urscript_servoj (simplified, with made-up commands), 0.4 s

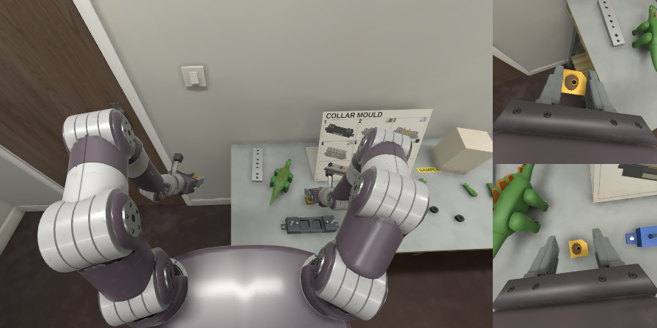R joints 28 47 47 92 152 41 -5, 438 -308 85, 58 5 -81, 8 -100 0, 56. L joints 14 20 54 103 134 41 3, 448 180 201, 59 -33 -74, -48 -88 1, 37. Torso joints 835. Base. Camera 15 -2 919, 57 -2 -82, -3 -100 0
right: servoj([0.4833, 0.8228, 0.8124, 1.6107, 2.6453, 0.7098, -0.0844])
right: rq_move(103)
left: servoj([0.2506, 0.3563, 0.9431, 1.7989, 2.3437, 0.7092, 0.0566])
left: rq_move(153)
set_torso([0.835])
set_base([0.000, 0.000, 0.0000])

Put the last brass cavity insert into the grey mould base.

right: servoj([0.4929, 0.9910, 0.8237, 1.4685, 2.6534, 0.7476, -0.1003])
left: servoj([0.2518, 0.3547, 0.9432, 1.8006, 2.3428, 0.7104, 0.0563])
left: rq_move(181)
set_base([0.000, 0.000, 0.0005])
